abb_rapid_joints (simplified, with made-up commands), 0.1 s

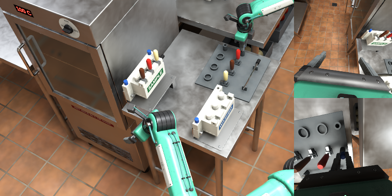R joints 109 42 -125 91 -76 68 -148, 639 -291 907, 0 0 -100, 18 -98 0, 16. L joints 116 76 -93 110 80 -75 36, 612 442 1166, 64 0 -77, 0 -100 0, 110. Torso joints 601. Camera -56 895 2398, 47 -37 -80, -75 -64 -15
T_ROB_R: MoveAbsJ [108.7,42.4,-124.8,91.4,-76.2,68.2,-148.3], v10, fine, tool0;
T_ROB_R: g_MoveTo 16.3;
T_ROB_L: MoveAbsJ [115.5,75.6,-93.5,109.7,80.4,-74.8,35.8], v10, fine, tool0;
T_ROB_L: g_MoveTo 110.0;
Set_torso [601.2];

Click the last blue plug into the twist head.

T_ROB_R: MoveAbsJ [111.5,42.8,-123.2,91.9,-74.6,71.8,-148.4], v200, fine, tool0;
T_ROB_R: g_MoveTo 0.3;
